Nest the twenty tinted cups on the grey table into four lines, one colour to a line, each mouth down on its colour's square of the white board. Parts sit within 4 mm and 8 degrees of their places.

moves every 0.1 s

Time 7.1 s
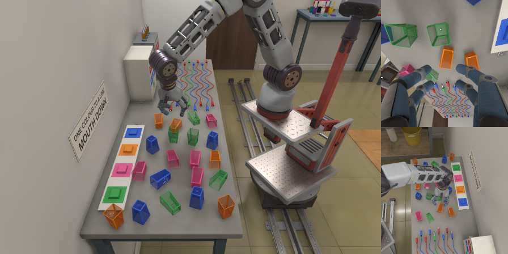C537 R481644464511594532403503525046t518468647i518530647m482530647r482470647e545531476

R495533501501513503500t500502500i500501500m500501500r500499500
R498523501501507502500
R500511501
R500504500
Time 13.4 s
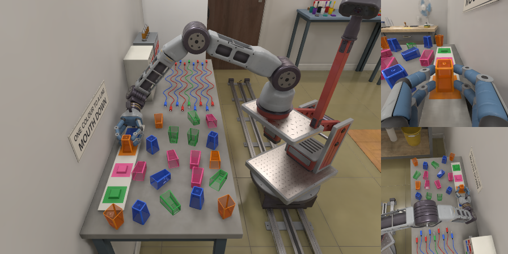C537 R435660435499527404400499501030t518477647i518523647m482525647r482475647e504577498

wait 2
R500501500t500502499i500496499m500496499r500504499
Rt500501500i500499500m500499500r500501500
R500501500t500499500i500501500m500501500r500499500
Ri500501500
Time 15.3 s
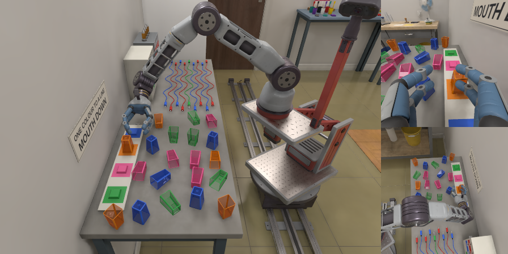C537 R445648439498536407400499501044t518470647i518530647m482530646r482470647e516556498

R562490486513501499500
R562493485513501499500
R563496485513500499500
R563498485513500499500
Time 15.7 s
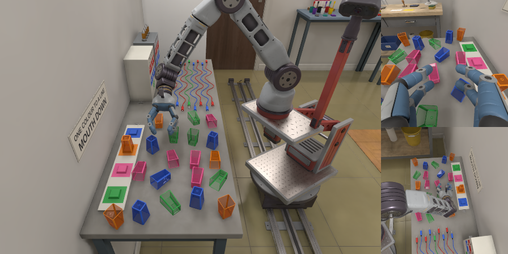C537 R474645432497554416400500504044t518470647i518530647m482530646r482470647e534536492

R563500484513501499500
R563501484513501499500
R563504484513501499500
R562507484513501499500
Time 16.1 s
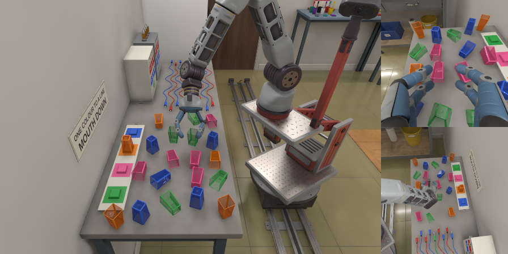C537 R501646426496569428400500506044t518470647i518530647m482530646r482470647e555524486

R554510485513501499500
R545513487511501499500
R530515490508500499500
R516515493505500499500
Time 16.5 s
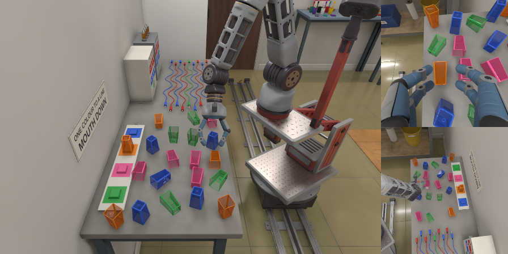C537 R519650421495579439400500507044t518470647i518530647m482530646r482470647e566520481

R505511496
hold
hold
R500500500
hold
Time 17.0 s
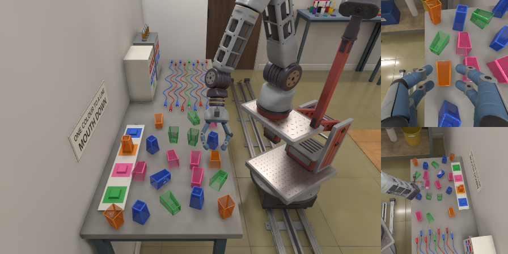C537 R521654419496581441400500507044t518470647i518530647m482530646r482470647e565521480

hold
R500504499
R501508498501500500500
R501513497
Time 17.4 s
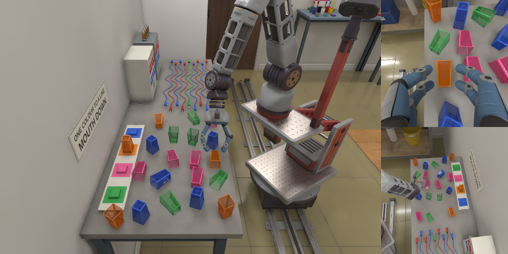C537 R522656419496581442400500507044t518470647i518530647m482530646r482470647e563521478

R500516496
R500517496
R500515496500500501500
R500512497
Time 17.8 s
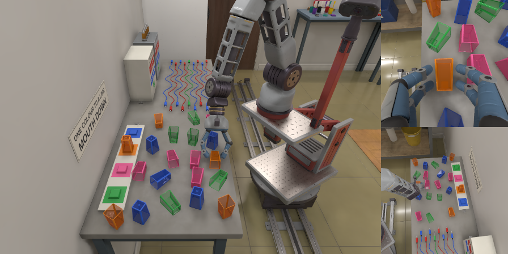C537 R522663417496581442400500507044t518470647i518530647m482530646r482470647e558525474

R500508498
R500503499
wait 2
R500500500t500501500i500498500r500502500
Rt500505500i500495500m500496501r500505500
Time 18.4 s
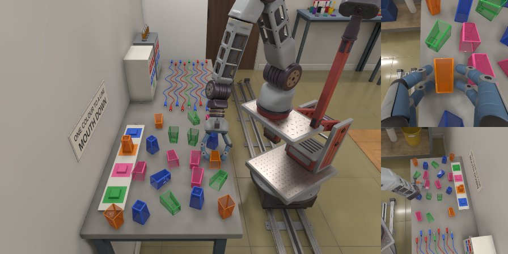C537 R522664417495581442400500507044t518470647i518530647m482530646r482470647e556526473

Ri500494500r500506500
Rt500505500i500494500m500496501r500506500
Ri500498500m500494500r500506500
Rt500500499m500494500r500506500
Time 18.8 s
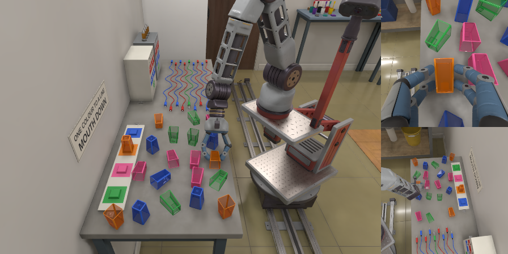C537 R522664417495581442400500507036t518474647i518526647m482526647r482476647e556526473

Ri500499499m500494499r500501499
Rt500504499i500495498m500496498r500504498
Rt500507499i500491497m500493497r500508497
Ri500492498m500494498r500510498
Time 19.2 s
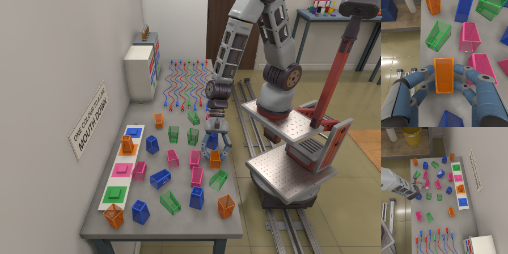C537 R522664417495581442400500507035t518475646i518525647m482523646r482477647e556526473

Rr500509498
Ri500492498
hold
hold
R499493500501499501500
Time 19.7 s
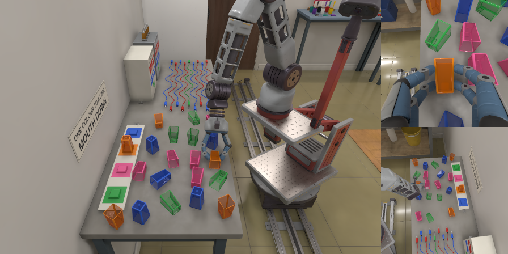C537 R522664417496581442400500507034t518475647i518525647m482524646r482478647e556526473

R497485500502498502500
R493478501505495505500
R487476502509492507500
R480475502511489510500
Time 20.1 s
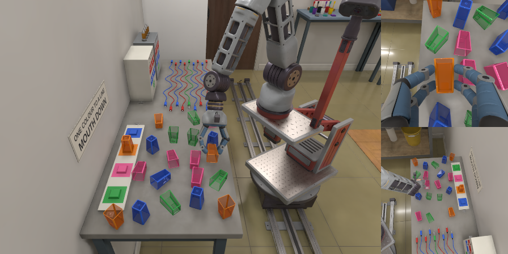C537 R517655418494586449400491498034t518475647i518525647m482524646r482478647e564522477

R474477503513488512500
R470480504514487513500
R467482505515487514500
R464484505516486515500
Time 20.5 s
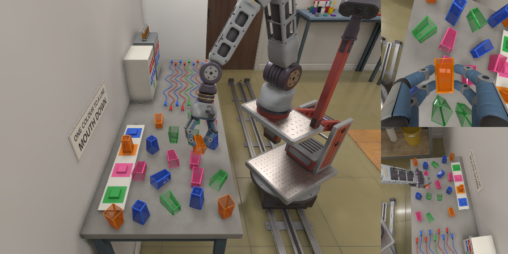C537 R504647420484593466406475476034t518475647i518525647m482524646r482478647e568520478

R461485506517484516500
R457487507519483517500
R454487507520482519500
R453489507520482519500
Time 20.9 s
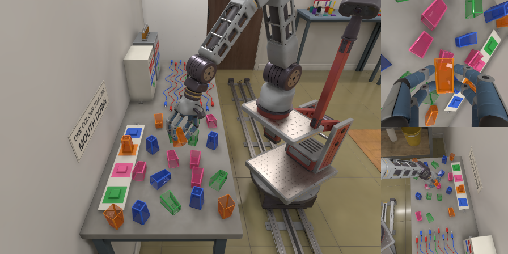C537 R485641423467593485424464445034t518475647i518525647m482524646r482478647e566521475

R453491508520482519500
R452493508520481519500
R452495508520481520500
R453496509520482520500
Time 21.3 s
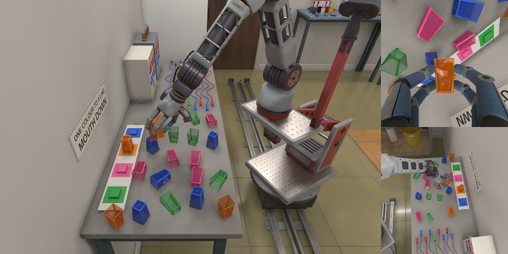C537 R464638427445583498452467418034t518475647i518525647m482524646r482478647e560525471

R454497508520482519500
R456499509520482519500
R457501509520482519500
R462503508519483518500
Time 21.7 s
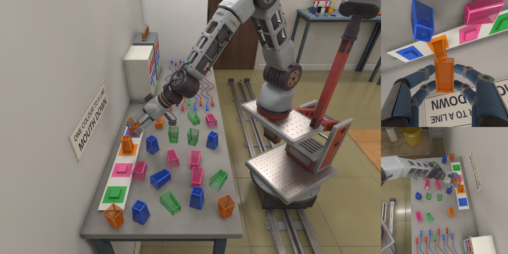C537 R445636430425566503483484403034t518475647i518525647m482524646r482478647e552530468

R469506506517485516500
R479508505513489512500
R488511503508492508500
R495508501504496505500
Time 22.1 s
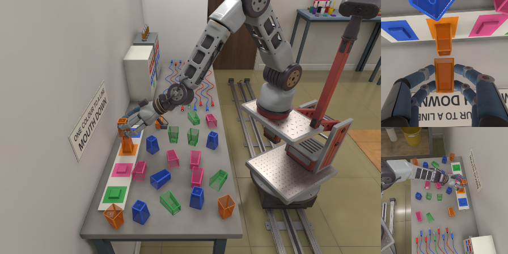C537 R437639432415553500499499400034t518475647i518525647m482524646r482478647e545536465

R499504501502498502500
R500501500
hold
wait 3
R500500501
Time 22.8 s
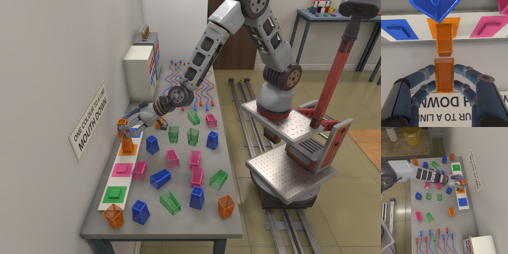C537 R436640432415552500500500400034t518475647i518525647m482524646r482478647e544536465

hold
hold
hold
R502505499500501499500
R503511498
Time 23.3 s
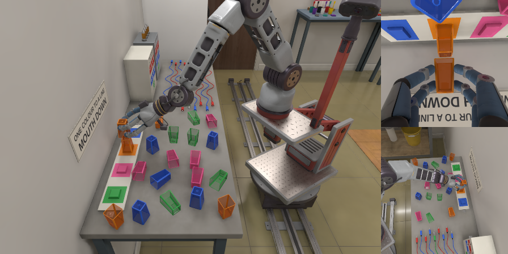C537 R437641432415553500499500400034t518475647i518525647m482524646r482478647e544537465

R502519497
R500525499
R500526500
R500523500
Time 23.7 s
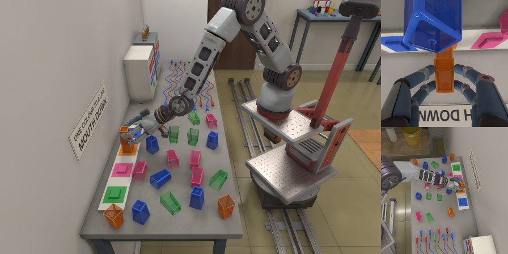C537 R437650431415553501499500400034t518475647i518525647m482524646r482478647e539541462

R500516500
R500510500
R500504500500501500500
R500502500
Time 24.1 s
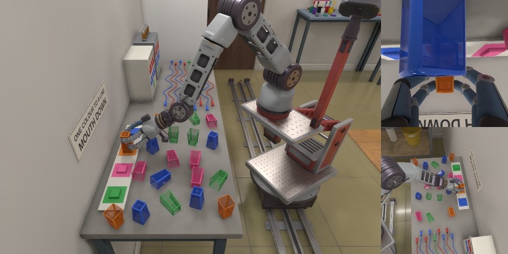C537 R437655431415553501499500400034t518475647i518525647m482524646r482478647e537544460

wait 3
R500500500t500503499i500496499m500497499r500504499
R500501500t500499500i500499500m500499500r500501500
Ri500501500m500501500r500499500
Rt500499500
Rt500499500i500501500m500501500r500499500
Rt500499500i500501500m500501500r500499500
Rt500495500i500505500m500505500r500495500
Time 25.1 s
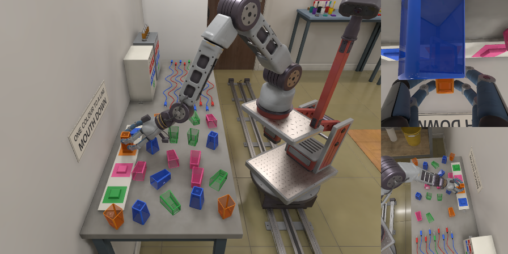C537 R437655431415553501498500400038t518473647i518527647m482525647r482476647e537544460

Rt500492500i500508500m500508500r500490500
Rt500490500i500510500m500511500r500488500
R500499500t500494500i500507500
R502496500
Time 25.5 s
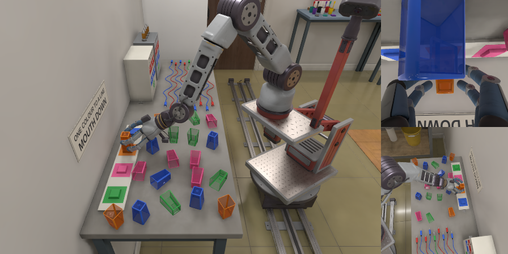C537 R437655431415553501498500400057t518464647i518536647m482535647r482465647e537544460

R504492500i500501500
R507486496500501502500
R511480490500502504500
R515479476500504507500
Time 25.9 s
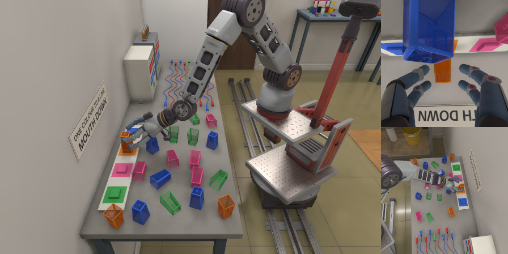C537 R440649430414551502497500400058t518463647i518537647m482537647r482463647e541541460

R517481463500507509500
R519486451499509509500
R520489446499510508500
R520493443499511506500
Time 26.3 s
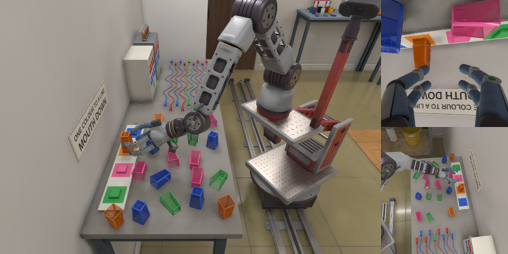C537 R447642411409540512485498401058t518463647i518537647m482537647r482463647e548545446

R519494443499511504500
R518496443498510501500
R518498443498509498500
R518499444498508495500
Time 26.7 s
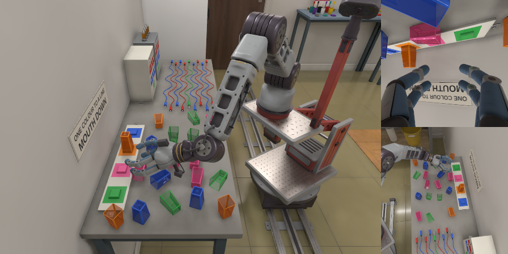C537 R455640387411538526470495405058t518463647i518537647m482537647r482463647e553555431

R517500445498508493500
R516502447497506491500
R515505449497505489500
R511506457498503488500
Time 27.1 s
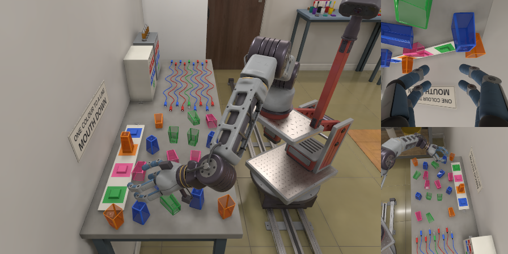C537 R462641365420550533460496408058t518463647i518537647m482537647r482463647e555569419

R508509465498501489500
R503510478498500492500
R500512488499500494500
R498508496
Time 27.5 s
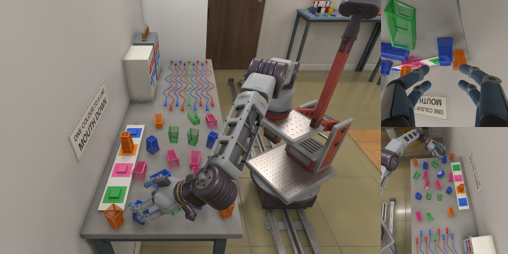C537 R465646354428561533459500409058t518463647i518537647m482537647r482463647e554582413

hold
hold
hold
R498505501500501500500t500502500i500498500m500499500r500502500
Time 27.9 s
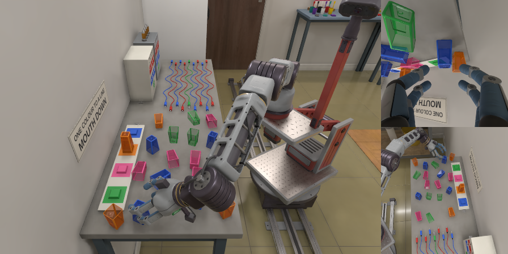C537 R464647354428562533459500409058t518463647i518537647m482537647r482463647e554582413

R495511501500501501500t500505500i500495500m500495500r500505500
R493518502500501501500t500505500
R493521503t500505500i500495500m500495500r500505500
R493521503t500505500i500495500m500495500r500506500
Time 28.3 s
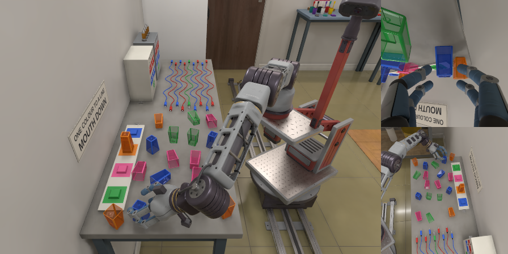C537 R462654355428561534457500410049t518468647i518533647m482533647r482468647e552587412

R494518502t500505500i500495500m500495500r500506500
R496513501t500505500i500495500m500495500r500506500
R497509501t500505500i500494500m500495500r500506500
Rt500505500i500494500m500495500r500506500
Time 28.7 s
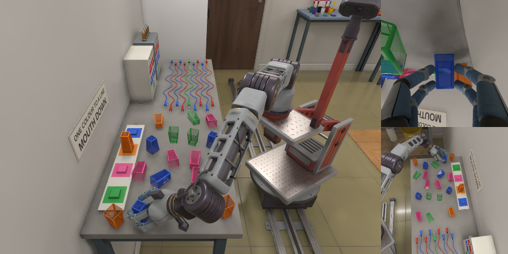C537 R460660356428561534457500409036t518475647i518526647m482526647r482475647e550591412

Rt500505500i500494500m500495500r500506500
Rt500500499i500500499m500495500r500506500
Rt500502499i500497499m500498499r500503499
Rt500506498i500491497m500493498r500508497
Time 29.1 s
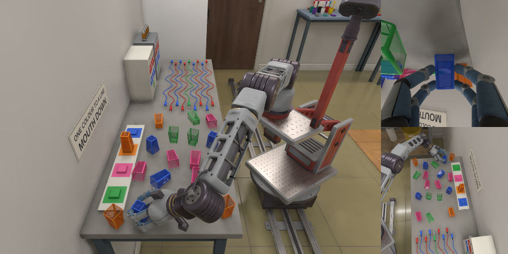C537 R460660356428561534458500409035t518475647i518526647m482524647r482478648e550591412

Ri500490498
hold
Ri500491498
R500499500
R500492500
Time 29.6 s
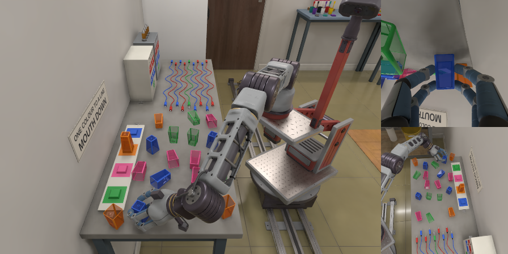C537 R460660356428561534458500409033t518476647i518525647m482524647r482479647e550591412

R500482500
R500469501
R500461503500500501500
R497458517500500506500
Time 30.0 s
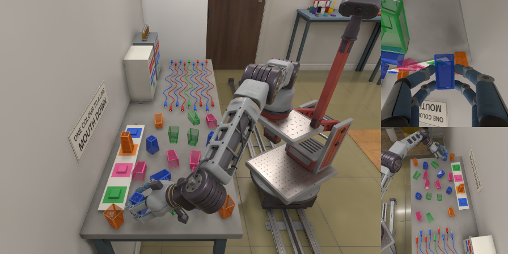C537 R460648356428561533458500409033t518476647i518525647m482524647r482479647e551584414

R493462532501499512500
R489469546502498514500
R488479553502497513500
R486486559502495511500
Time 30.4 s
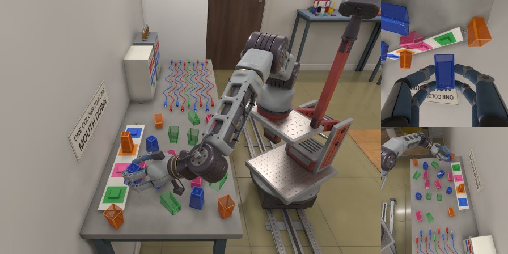C537 R455634374417546532461494408033t518476647i518525647m482524647r482479647e553562425

R486490561502494509500
R486494563502493507500
R486496564503492505500
R485498566503491502500
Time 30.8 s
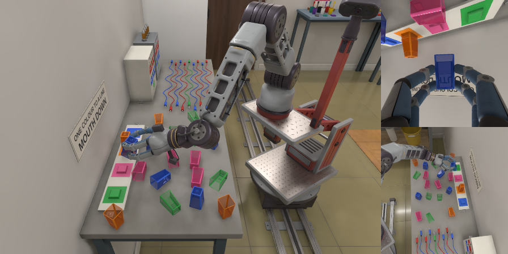C537 R450631396410536525471493405033t518476647i518525647m482524647r482479647e552546440

R484500566502491499500
R484502566502491497500
R484504566502491495500
R484507565501491492500
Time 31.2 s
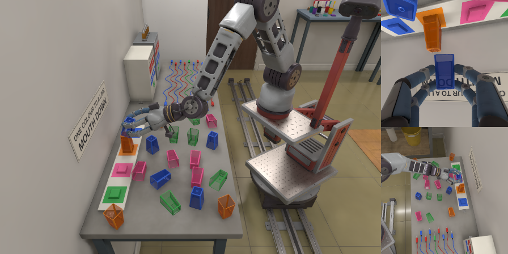C537 R444631424408537514484496401033t518476647i518525647m482524647r482479647e549536459

R484509564501491490500
R484515563501492487500
R485521558501493486500
R489530541501494488500
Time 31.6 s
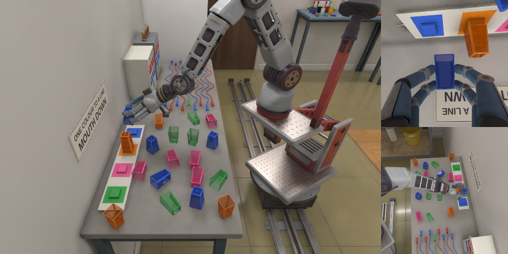C537 R437638453416554502497499400033t518476647i518525647m482524647r482479647e545531476

R494536523501496492500
R497533509500499495500
R499523503
R500512500500500500500
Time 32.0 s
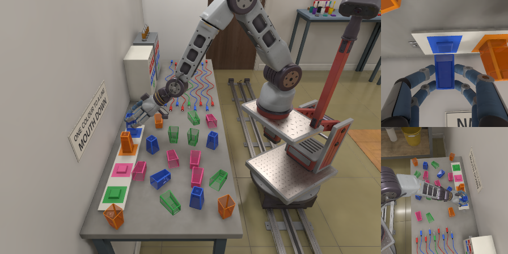C537 R435651460421561499500499400033t518476647i518525647m482524647r482479647e538536478

hold
hold
hold
R501503499
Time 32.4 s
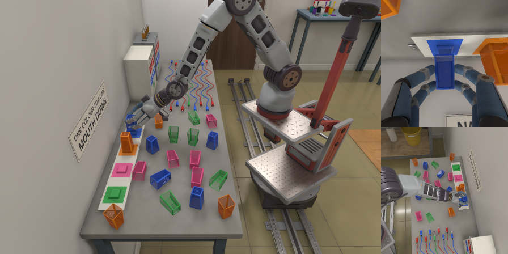C537 R435652460420560499501499400033t518476647i518525647m482524647r482479647e537537478

R502506499499500499500
R502510499
R501511499
R500510499
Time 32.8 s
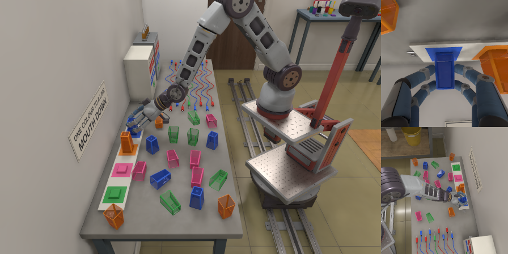C537 R436657459421561499500499400033t518476647i518525647m482524647r482479647e535539477

R500506500
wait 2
R500500500
hold
Rt500504499i500494498m500494498r500505498
R500501500t500501500i500498500m500498500r500502500
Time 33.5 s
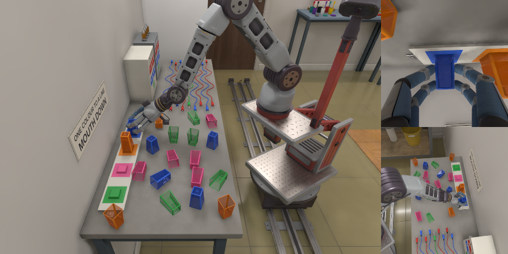C537 R436658459421561499501499400033t518476647i518526647m482524646r482478647e534540477

Rt500499500i500501500m500501500r500499500
hold
Rt500499500i500501500m500501500r500499500
Rt500499500i500501500m500501500r500499500
Rt500497500i500503500m500503500r500497500
Rt500494500i500506500m500506500r500492500
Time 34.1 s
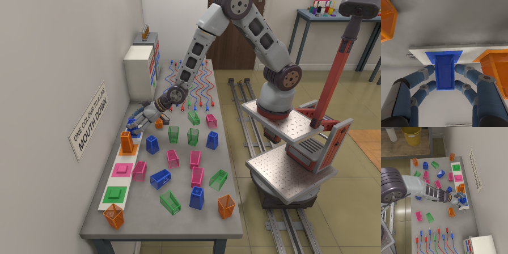C537 R436658459421561499501499400040t518473647i518529647m482527647r482475647e534540477

Rt500491500i500509500m500509500r500489500
Rt500491500i500509500m500509500r500489500
R501497500i500505500
R503493500
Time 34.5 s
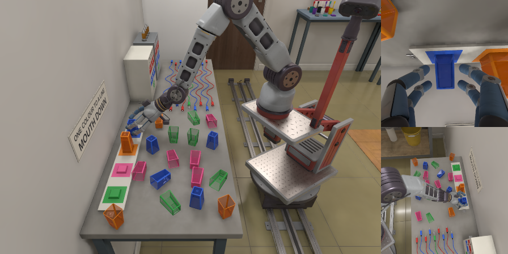C537 R436657459421561499501499400058t518463647i518537647m482536647r482464647e534539477

R507486500501501500500
R511478499
R514473493505501500500
R516474485510501498500
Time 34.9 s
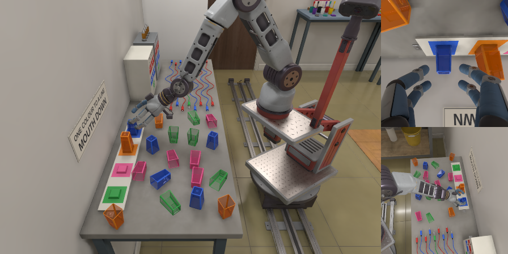C537 R440649458421561502499502400058t518463647i518537647m482537647r482463647e541534477

R517478475513501496500
R518482469513501494500
R519488465513500491500
R520490462513498488500
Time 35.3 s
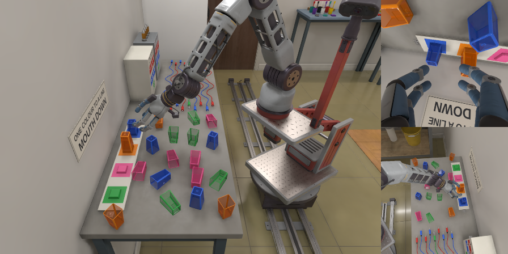C537 R449641444427567515500523403058t518463647i518537647m482537647r482463647e550530470

R521493458512496485500
R523495454510493483500
R524498452507490481500
R524499452503487480500
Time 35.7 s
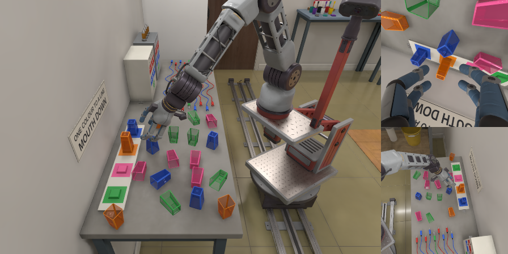C537 R459639425444581517518533407058t518463647i518537647m482537647r482463647e553532462

R524502452499483480500
R523504453495480481500
R522509455492478483500
R520514458489476486500
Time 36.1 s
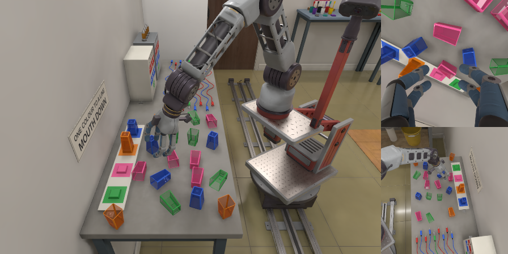C537 R468641407462592501547520414058t518463647i518537647m482537647r482463647e553533459

R517519464488477489500
R511523474488481493500
R505526485491487496500
R500524494495494499500
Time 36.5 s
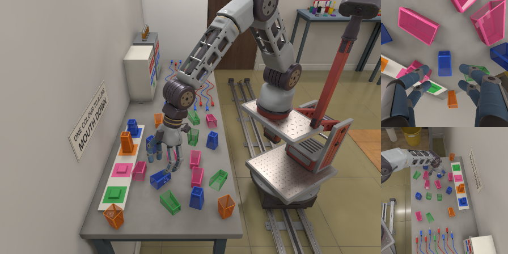C537 R474652394476594477571501430058t518463647i518537647m482537647r482463647e549537457

R498517499
R498508501
R499502501
hold
hold
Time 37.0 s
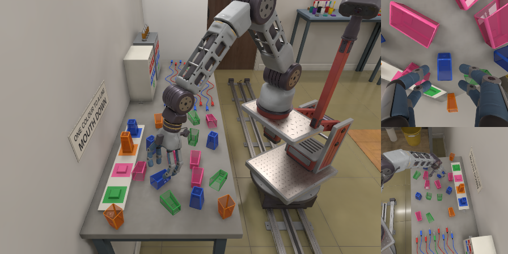C537 R473655394476594476571500430058t518463647i518537647m482537647r482463647e547539456

R500504500t500503500i500497500m500497500r500503500
R500509500t500505500i500495500m500495500r500505500
R499514499500500499500t500505500i500495500m500495500r500505500
R499517499t500505500i500494500m500495500r500505500
